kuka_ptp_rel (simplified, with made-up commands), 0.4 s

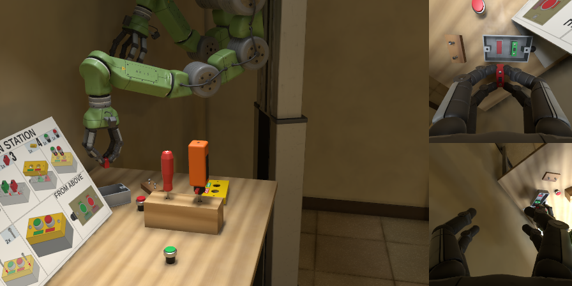R joints -32 -37 94 84 117 148 30, 428 2 354, 42 21 -88, -49 87 -3, 84, tips 18 -50 147, 18 50 147, -18 50 147, -18 -50 147. L joints 14 -8 62 53 50 -135 -122, 507 307 124, 1 1 -100, 93 37 2, 8, tips 18 11 146, 18 -13 146, -18 -12 146, -18 12 146. Torso joints 824. Base. Camera 452 1602 579, -19 -93 -31, -98 20 0

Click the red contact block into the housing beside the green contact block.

R: PTP_REL {A1 0.04, A2 0.11, A3 -0.03, A4 -0.10, A5 0.04, A6 -0.02, A7 0.00}
L: PTP_REL {A1 -0.26, A2 0.75, A3 -0.89, A4 -1.02, A5 0.01, A6 0.45, A7 -0.20}
L: GRIP(0.0)
